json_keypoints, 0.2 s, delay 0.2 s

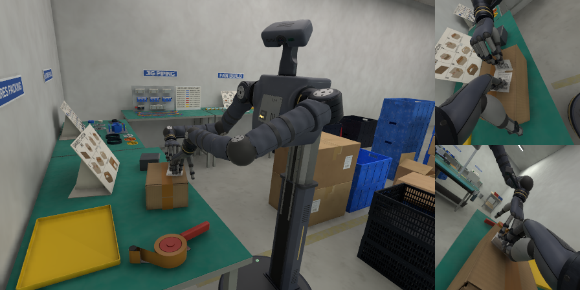R 412 -323 157, 14 54 -83, 11 82 56, 0, tips 16 44 123, 21 53 125, 4 51 124, -12 45 120, -27 50 109. L 411 -191 147, -3 12 -99, -25 96 12, 96, tips 15 12 123, 21 -104 125, 4 -106 125, -13 -107 122, -28 -105 102. Base. Camera 773 795 625, -45 -84 -30, -89 45 5
{"right": {"points": [395.9, -388.2, 256.8, 411.2, -331.1, 151.9, 413.3, -314.7, 163.1], "thumb": [16.0, 43.6, 123.3], "index": [21.2, 53.4, 124.8], "middle": [3.8, 51.2, 124.3], "ring": [-11.8, 45.2, 120.0], "little": [-27.2, 50.1, 109.4]}, "left": {"points": [414.1, -205.5, 266.0, 396.6, -135.7, 153.9, 425.4, -247.2, 139.9], "thumb": [14.7, 11.8, 123.0], "index": [21.0, -104.0, 124.8], "middle": [4.1, -106.1, 125.3], "ring": [-12.7, -106.7, 121.9], "little": [-28.4, -104.6, 102.1]}, "base": [0.0, 0.0, 0.000]}

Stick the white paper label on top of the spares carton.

{"right": {"points": [397.8, -387.7, 253.4, 412.5, -330.6, 148.4, 414.7, -314.2, 159.5], "thumb": [16.7, 73.2, 107.1], "index": [19.2, 30.0, 112.0], "middle": [4.9, 41.1, 119.3], "ring": [-10.9, 40.6, 117.4], "little": [-27.1, 50.0, 109.4]}, "left": {"points": [416.1, -206.4, 262.4, 397.5, -135.0, 151.3, 426.2, -246.3, 135.6], "thumb": [14.6, 11.8, 122.9], "index": [21.4, -105.7, 124.3], "middle": [4.4, -106.2, 125.1], "little": [-28.4, -104.7, 102.2]}}
